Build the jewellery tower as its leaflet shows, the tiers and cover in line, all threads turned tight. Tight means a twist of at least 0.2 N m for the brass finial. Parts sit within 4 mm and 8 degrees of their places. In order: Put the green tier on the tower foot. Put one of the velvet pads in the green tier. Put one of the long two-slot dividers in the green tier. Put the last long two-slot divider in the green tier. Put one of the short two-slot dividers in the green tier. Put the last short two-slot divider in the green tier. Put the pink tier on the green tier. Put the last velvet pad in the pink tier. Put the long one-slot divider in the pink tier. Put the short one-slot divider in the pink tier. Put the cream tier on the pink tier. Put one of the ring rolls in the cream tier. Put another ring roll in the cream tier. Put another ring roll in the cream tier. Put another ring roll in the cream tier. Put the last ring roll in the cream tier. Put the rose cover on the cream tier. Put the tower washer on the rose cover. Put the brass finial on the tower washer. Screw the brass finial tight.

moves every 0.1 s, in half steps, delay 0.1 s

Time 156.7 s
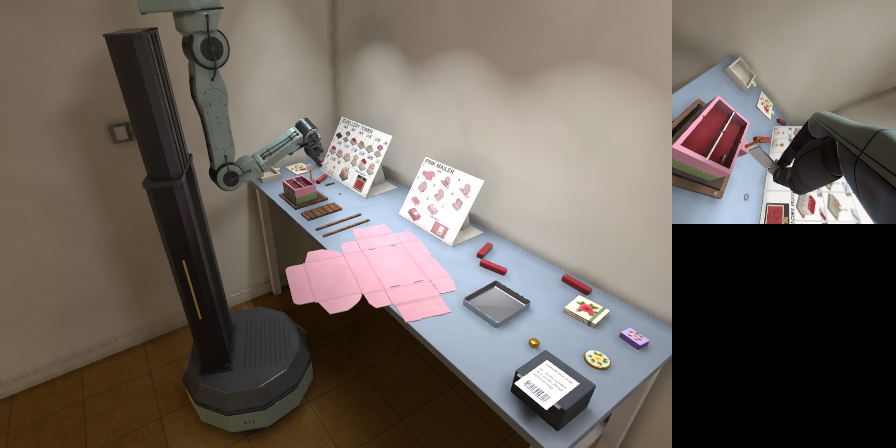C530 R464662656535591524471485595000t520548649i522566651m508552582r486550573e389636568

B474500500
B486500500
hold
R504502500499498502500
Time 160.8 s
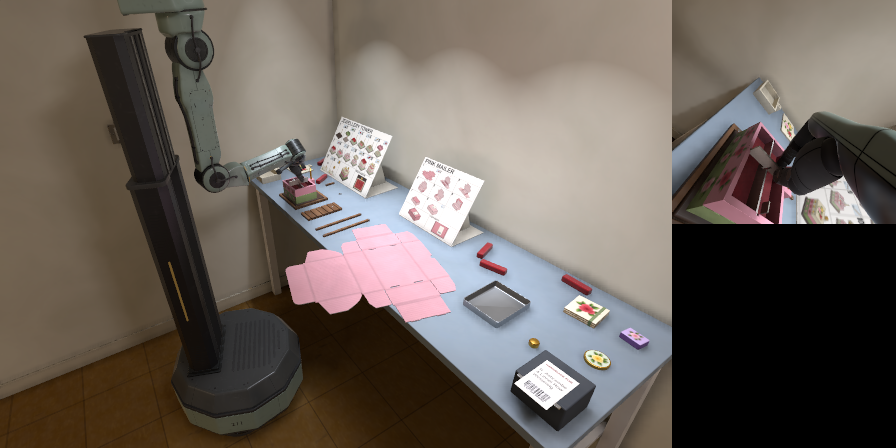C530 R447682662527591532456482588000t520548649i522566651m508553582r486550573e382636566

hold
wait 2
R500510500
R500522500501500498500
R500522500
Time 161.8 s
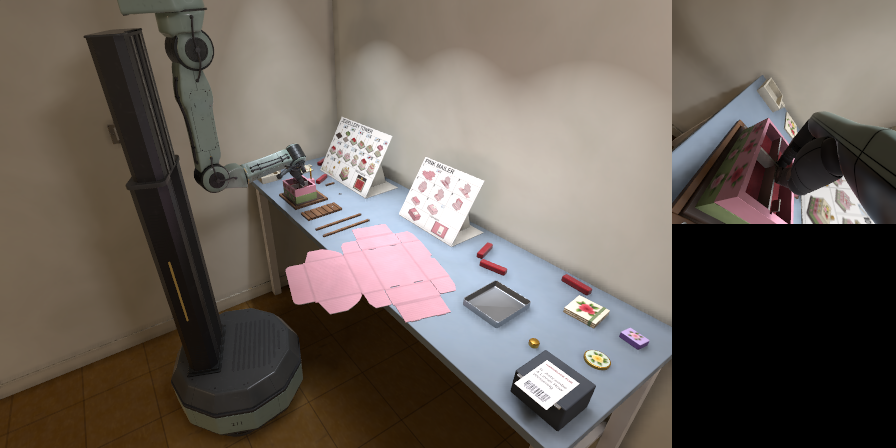C530 R447687662528590533455482588000t520547649i522566651m508553582r486550573e382636566

Rt500499500i500501500
Rt500499500i500501500
Rt501496500i500503500
Rt501495500i500503500
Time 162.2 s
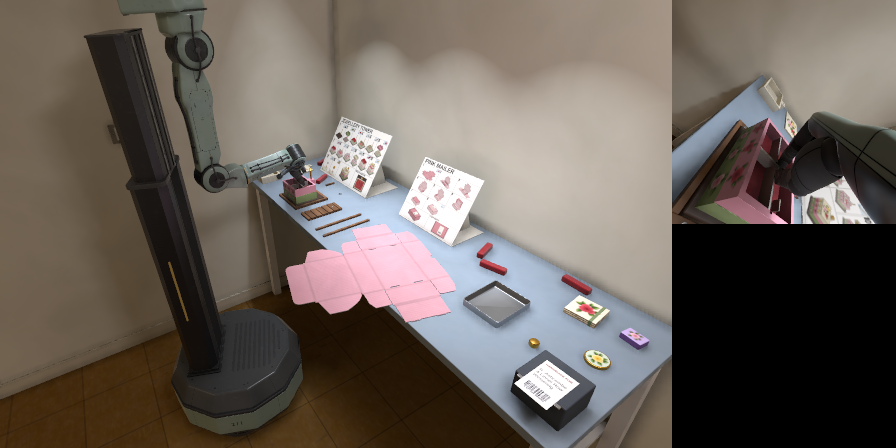C530 R447687662528590533455482588000t520546649i522568651m508553582r486550573e382636566

Rt501495500
hold
hold
hold
R498488504499504502500
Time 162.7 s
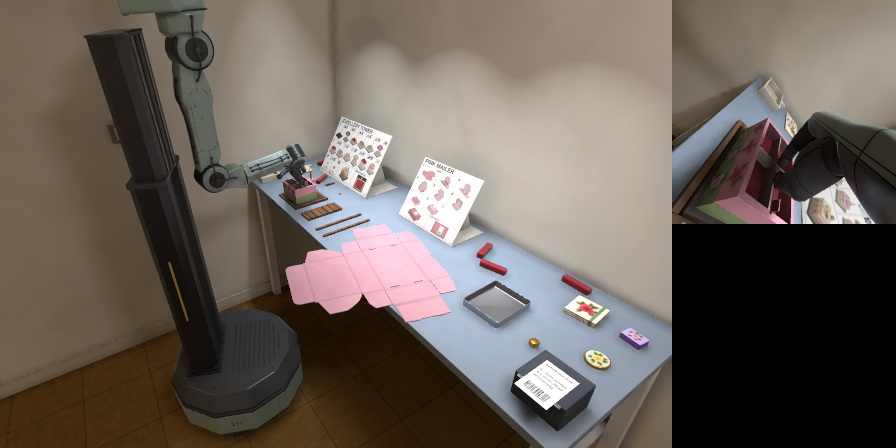C530 R447687662528590533455482588001t520541649i522571651m508553582r486550573e382636566

R497478507499508502500
R491478514496518503500t500501500i500501500m500500501r500500501
R489482519495526506500i499500499m500499504r500499503
R487484523495528506500m500499505r500499505
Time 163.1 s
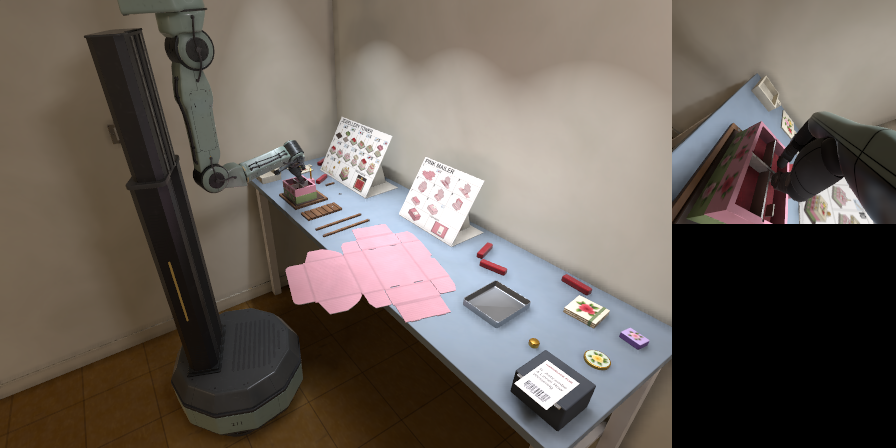C530 R446684664528591529462483591002t520541649i522571651m508553582r486550573e381636565

R487488523495528506500t499501500m500499504r500499505
R487488523495528506500m500500503
R488486521497528507500m500500503
R491488518497522505500r500500501
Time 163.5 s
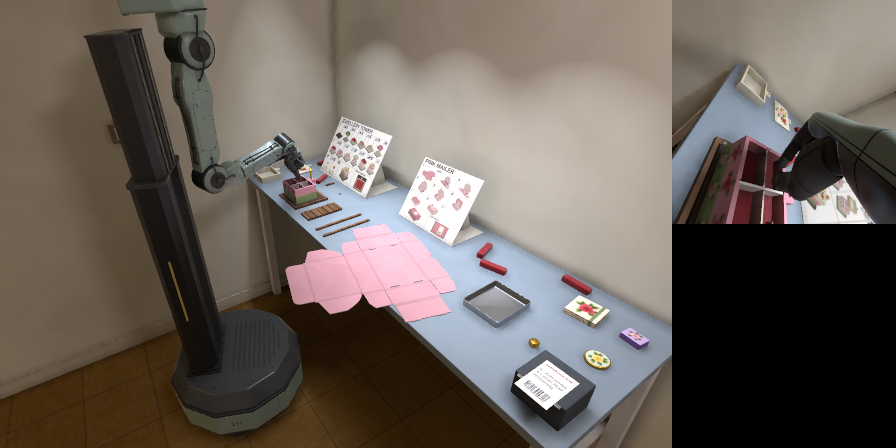C530 R443680669528594517487486598000t519542649i521570650m508552588r486549579e381636564

R494492513498516504500i500499500
R497496507499510502500
hold
hold
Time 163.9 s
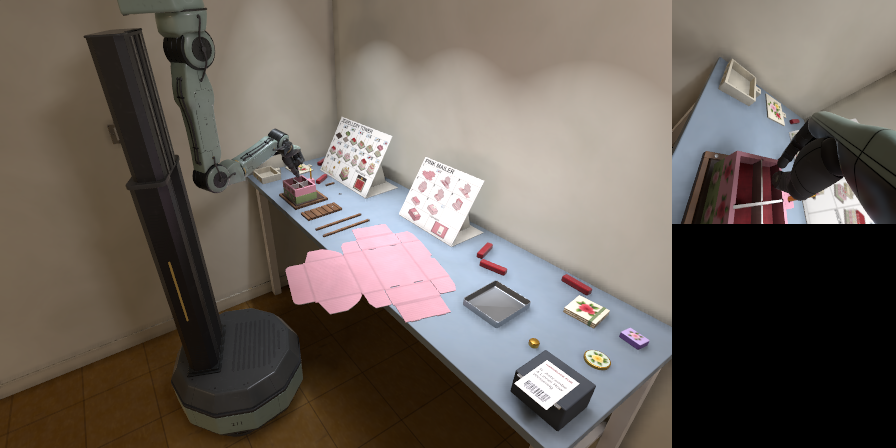C530 R442679671528595513498487599000t519542649i521570650m508552590r486549580e382636564

hold
Rt500498501i500503501m500500501
Rt500487502i500517503m499502513
Rt499468503i503536503m498512537
Rt500457500i504541500m499545554
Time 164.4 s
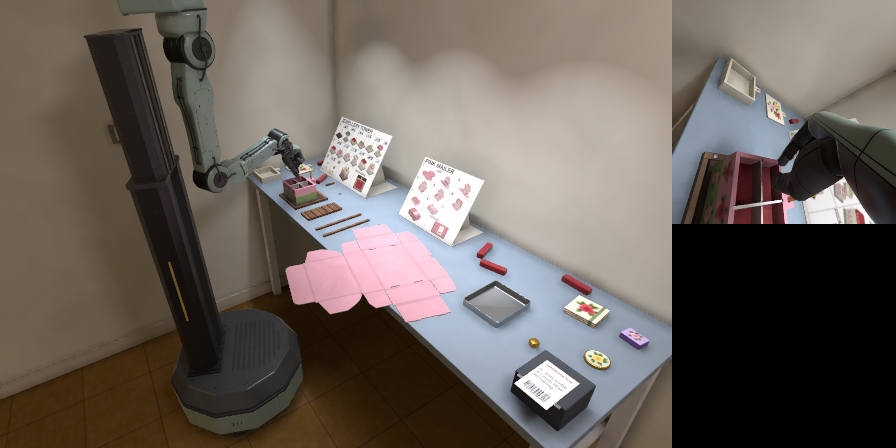C530 R442679671528595513498487599012t519535650i521580653m508552598r486549580e382636564

Rt501460497i508537496m501562545
Rt501473496i507522496m502553521
Rm501534503
hold
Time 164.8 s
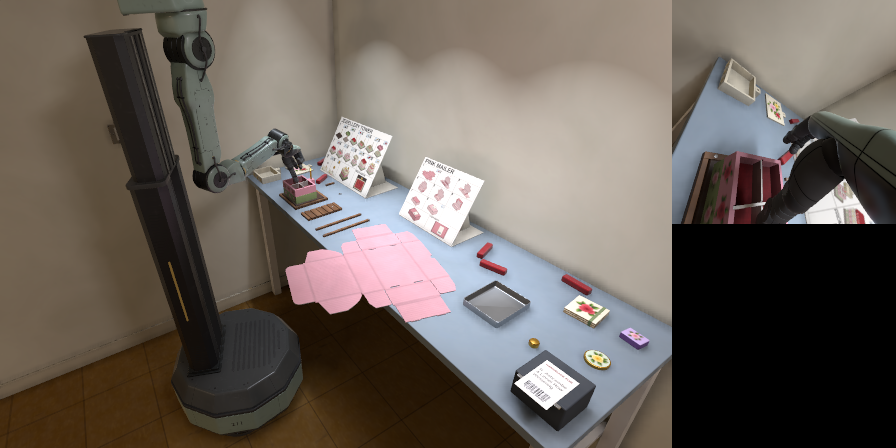C530 R442679671528595513498487599113t520488648i530623650m508618650r486549580e382636564

Rm500508500
R495500506499504502500t500503501i500497500m500492500
R488500521500510504500t500507501i500494500m500487500
R479500539499518506500t500510501i500491500
